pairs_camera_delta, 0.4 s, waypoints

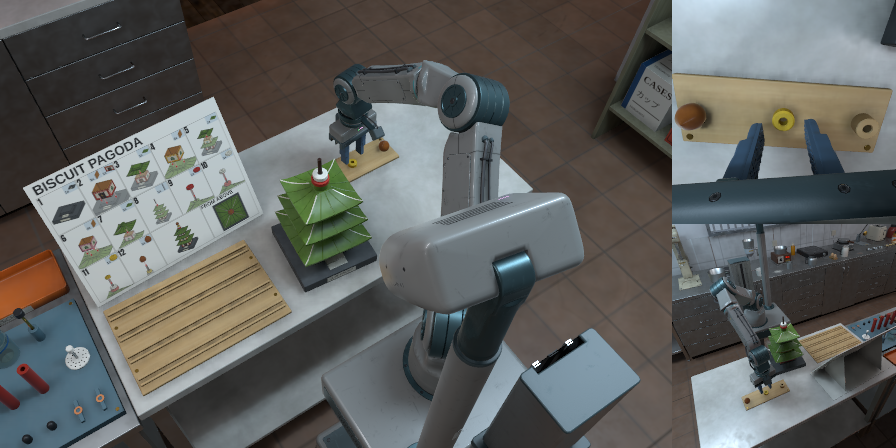R 40 -172 1532, 1 57 82, -74 55 -38, 38. Base. Camera 1195, -1 -58 -82

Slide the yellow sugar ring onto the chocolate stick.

position x=+0 y=+16 z=+23 | base forward=+0 left=+0 turn_left=+0.0
